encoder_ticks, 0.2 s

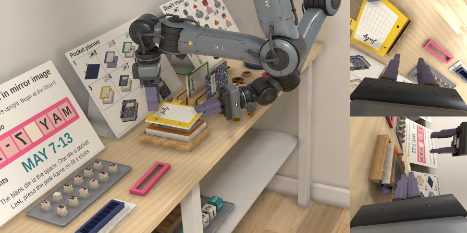R joints -8 9 -73 69 32 25 96, 248 135 79, 70 70 -10, -1 15 99, 5. L joints -20 1 3 122 10 -102 13, 309 282 161, 0 0 -100, -43 90 0, 42. Torso joints 691. Base. Camera -454 1442 770, 47 -77 -43, -87 -48 -9
1955,2155,1216,2832,2409,2331,3136,5,1815,2055,2088,3438,2157,889,2197,42,691,0,0,2048

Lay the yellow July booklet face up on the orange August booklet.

1956,2143,1218,2811,2411,2344,3135,0,1816,2055,2088,3438,2157,889,2197,42,691,0,0,2048
